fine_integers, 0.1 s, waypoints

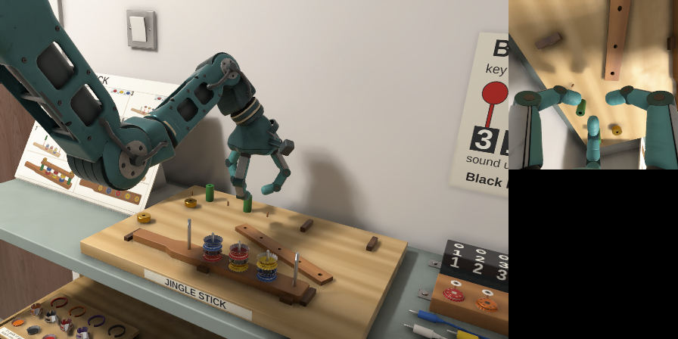R 567 -63 83, 0 0 -100, -64 77 0, 40, tips 0 -28 136, 25 14 136, -24 14 136. Base. Camera -133 -460 414, 82 46 -33, 50 -86 5
56652,-6259,8263,10736,-29463,45,4000,0,-2815,13645,2470,1426,13627,-2444,1411,13631,0,0,0

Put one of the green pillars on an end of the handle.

59623,-4007,7954,10811,-29479,67,4017,0,-2807,13645,2475,1440,13619,-2445,1434,13623,-2,0,4
